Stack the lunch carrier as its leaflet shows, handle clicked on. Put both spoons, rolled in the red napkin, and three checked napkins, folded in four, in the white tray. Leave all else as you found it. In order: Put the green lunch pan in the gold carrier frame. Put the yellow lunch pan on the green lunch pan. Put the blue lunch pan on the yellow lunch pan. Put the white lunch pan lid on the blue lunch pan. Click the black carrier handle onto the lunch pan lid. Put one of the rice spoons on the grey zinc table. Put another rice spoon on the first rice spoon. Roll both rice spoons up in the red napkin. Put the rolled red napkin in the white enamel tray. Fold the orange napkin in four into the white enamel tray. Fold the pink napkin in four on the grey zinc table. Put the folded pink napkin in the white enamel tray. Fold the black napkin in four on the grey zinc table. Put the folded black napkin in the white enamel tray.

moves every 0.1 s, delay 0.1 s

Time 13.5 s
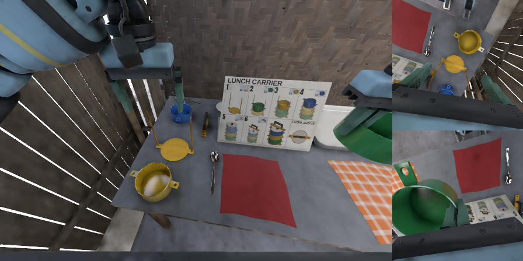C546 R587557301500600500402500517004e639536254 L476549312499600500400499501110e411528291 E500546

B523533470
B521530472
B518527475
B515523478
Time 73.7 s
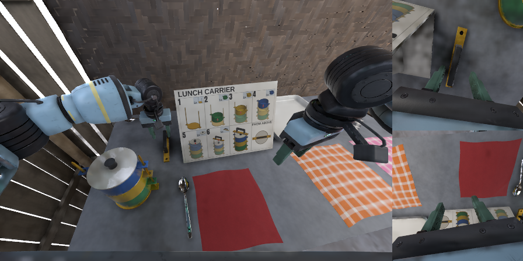C546 R562577297500600500406500466060e631534264 L463611345500600500401500483053e406548294 E500546

L501503500500500500489
L504515502
L506526503500500500490
L505525502
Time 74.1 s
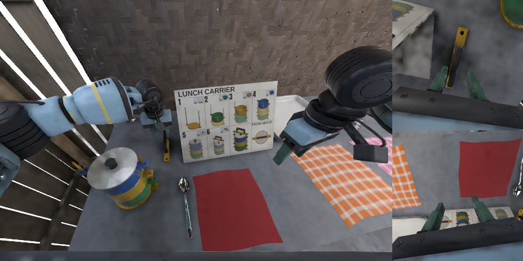C546 R562577297500600500406500466060e631534264 L464615346500600500401500483039e408551294 E500546

L502518501500500500497
L501513500
L500512499
L500507500
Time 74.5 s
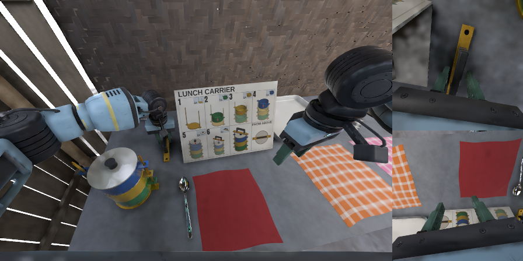C546 R562577297500600500406500466060e631534264 L465623346500600500401500483036e409554294 E500546

hold
hold
L501500500500500500464
hold
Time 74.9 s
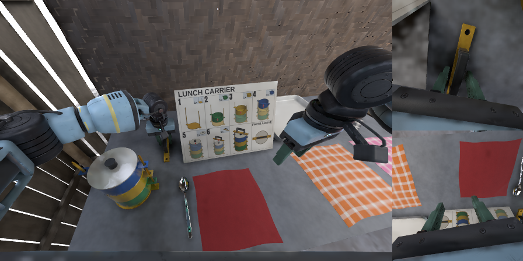C546 R562577297500600500406500466060e631534264 L465624346500600500401500483036e409554294 E500546

L500500500
hold
hold
hold
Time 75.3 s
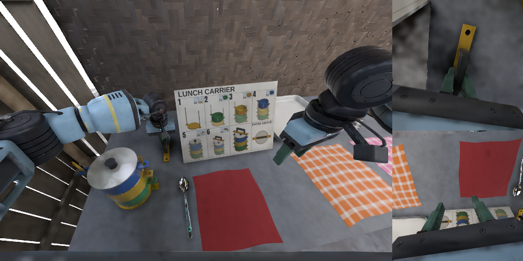C546 R562577297500600500406500466060e631534264 L465624346500600500401500483015e409554294 E500546

L497490499
L493480498e491486498
L490473498
L487473497
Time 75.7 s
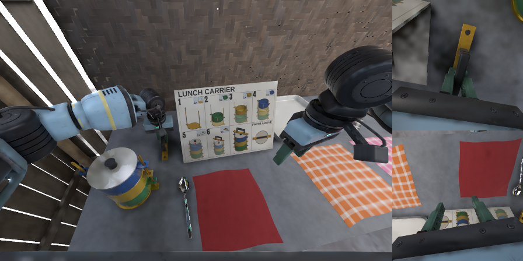C546 R562577297500600500406500466060e631534264 L462617346500600500401500483015e406550294 E500546

L485472496
L483472496
L483472495
L484471494500499500500
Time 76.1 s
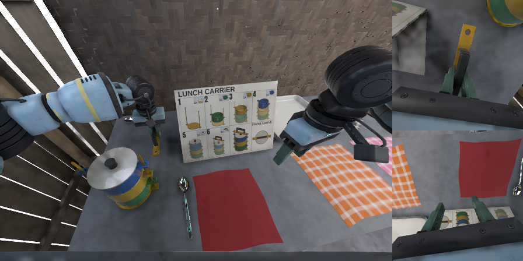C546 R562577297500600500406500466060e631534264 L455605344500600500401500483015e399544291 E500546

L485470493500494500500
L485470492500489500500
L485470491499486500500
L485470490499485500500
